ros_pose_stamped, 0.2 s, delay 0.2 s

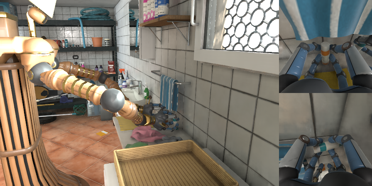R 895 -225 68, 97 13 -21, -24 68 -69, 34, tips 0 -25 177, 28 -2 177, -2 28 178, -27 1 177. L 891 -72 67, 94 -27 -21, -5 -72 69, 35, tips 0 27 178, 27 -2 178, 2 -28 178, -27 2 178. Base. Camera 264 -1393 611, 29 92 -25, 95 -31 -1
right_pose: {position: {x: 0.8951, y: -0.2253, z: 0.0685}, orientation: {x: -0.345, y: 0.696, z: -0.199, w: 0.597}}
right_gripper: {position: 0.0335}
right_thumb: {thumb_x: 0.0000, thumb_y: -0.0250, thumb_z: 0.1772}
right_index: {index_x: 0.0283, index_y: -0.0018, index_z: 0.1774}
right_middle: {middle_x: -0.0019, middle_y: 0.0282, middle_z: 0.1778}
right_ring: {ring_x: -0.0265, ring_y: 0.0010, ring_z: 0.1770}
left_pose: {position: {x: 0.8911, y: -0.0722, z: 0.0668}, orientation: {x: 0.753, y: 0.196, z: 0.541, w: 0.318}}
left_gripper: {position: 0.0354}
left_thumb: {thumb_x: 0.0000, thumb_y: 0.0267, thumb_z: 0.1775}
left_index: {index_x: 0.0274, index_y: -0.0021, index_z: 0.1776}
left_middle: {middle_x: 0.0021, middle_y: -0.0283, middle_z: 0.1775}
left_ring: {ring_x: -0.0272, ring_y: 0.0019, ring_z: 0.1776}
base: {forward: 0.0000, left: 0.0000, turn_left: 0.000}

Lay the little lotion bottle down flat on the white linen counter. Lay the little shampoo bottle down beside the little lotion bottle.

right_pose: {position: {x: 0.8945, y: -0.2246, z: 0.0701}, orientation: {x: -0.345, y: 0.696, z: -0.199, w: 0.597}}
right_gripper: {position: 0.0183}
right_thumb: {thumb_x: 0.0000, thumb_y: -0.0177, thumb_z: 0.1738}
right_index: {index_x: 0.0133, index_y: 0.0052, index_z: 0.1694}
right_middle: {middle_x: 0.0052, middle_y: 0.0131, middle_z: 0.1697}
right_ring: {ring_x: -0.0154, ring_y: -0.0040, ring_z: 0.1709}
left_pose: {position: {x: 0.8905, y: -0.0716, z: 0.0696}, orientation: {x: 0.753, y: 0.196, z: 0.541, w: 0.318}}
left_gripper: {position: 0.0204}
left_thumb: {thumb_x: 0.0000, thumb_y: 0.0168, thumb_z: 0.1724}
left_index: {index_x: 0.0134, index_y: 0.0059, index_z: 0.1706}
left_middle: {middle_x: -0.0039, middle_y: -0.0143, middle_z: 0.1705}
left_ring: {ring_x: -0.0132, ring_y: -0.0040, ring_z: 0.1706}
